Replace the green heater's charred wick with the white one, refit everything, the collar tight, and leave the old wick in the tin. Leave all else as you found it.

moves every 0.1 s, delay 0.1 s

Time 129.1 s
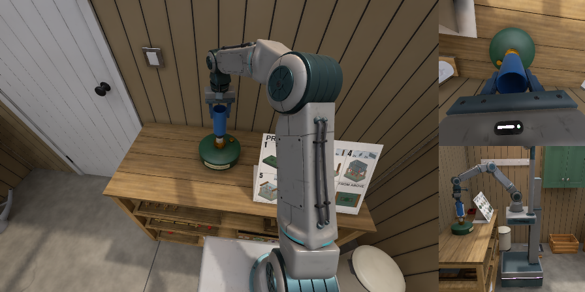C549 R505629398500600500400500493057e540546321 E506549

hold
hold
R500500500
R500504500
R500512500
R500520500
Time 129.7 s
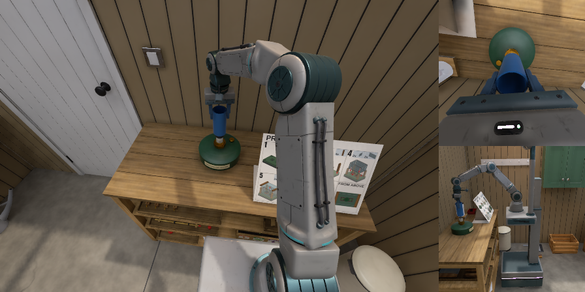C549 R505631398500600500400500493057e540546321 E506549

R500526500
R500527500
R501524500
R501518500
R500513500
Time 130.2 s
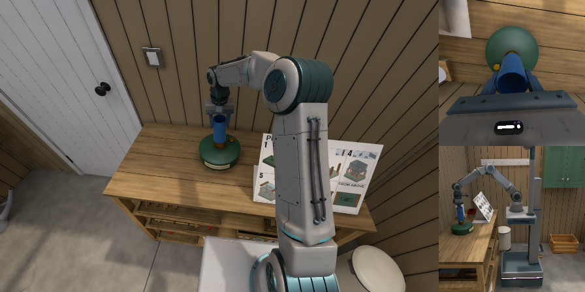C549 R505642398500600500400500493057e540549324 E506549

R500510499
R500508500
R500506500e503503504
hold
hold
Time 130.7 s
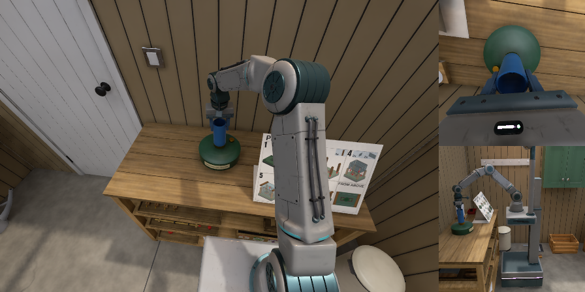C549 R505647398500600500400500493057e540551327 E506549

hold
R500503500500500500525
hold
hold
hold
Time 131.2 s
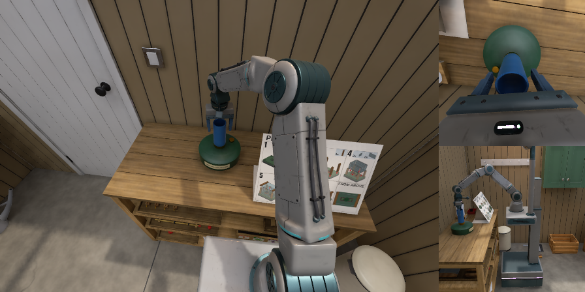C549 R505647398500600500400500493082e541551326 E506549

R500493499500500500528
R500482500
R501469499
R501459496
R504458486
